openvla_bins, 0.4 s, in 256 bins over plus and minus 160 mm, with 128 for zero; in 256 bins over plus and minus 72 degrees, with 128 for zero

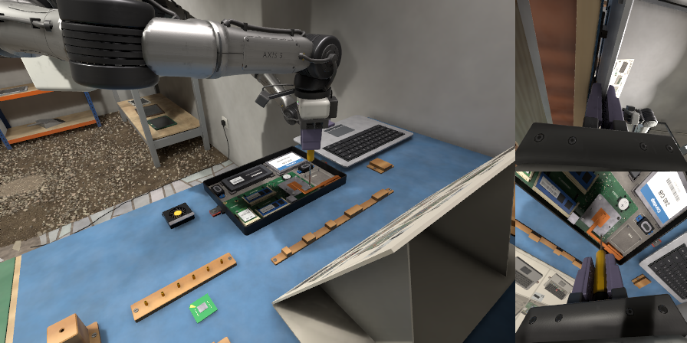R 114 -65 590, 7 84 54, 4 -55 84, 16. L 244 -154 942, 55 42 -72, -6 -84 -54, 5. Base. Camera 406, -7 -84 -54

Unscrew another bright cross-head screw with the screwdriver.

127 122 126 131 165 152 0 128 128 128 128 128 128 0 128 128 128
